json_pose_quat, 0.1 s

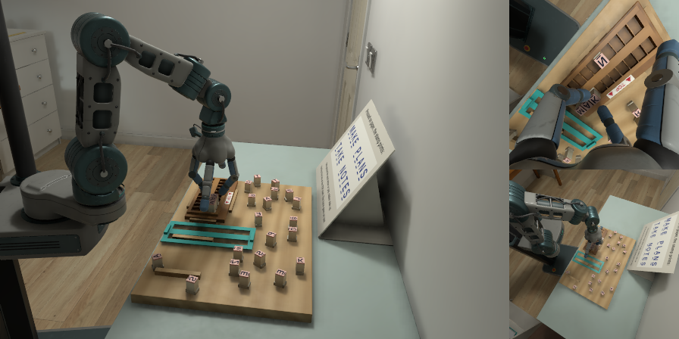R 462 34 89, 0 0 -100, 97 -23 0, 24, tips 0 -22 157, 123 0 139, 0 21 157, -123 0 139. Base. Camera 427 -978 635, 13 89 -43, 99 -12 3
{"arm": {"position": [0.462, 0.034, 0.089], "rotation": [0.002, 0.785, 0.619, 0.001], "gripper": 0.024, "thumb": [0.000, -0.022, 0.157], "index": [0.123, 0.000, 0.139], "middle": [0.000, 0.021, 0.157], "ring": [-0.123, 0.000, 0.139]}, "base": [0.000, 0.000, 0.000]}

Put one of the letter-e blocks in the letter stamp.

{"arm": {"position": [0.471, 0.028, 0.101], "rotation": [0.002, 0.738, 0.675, 0.002], "gripper": 0.025, "thumb": [0.000, -0.021, 0.157], "index": [0.124, 0.000, 0.138], "ring": [-0.124, 0.000, 0.138]}}
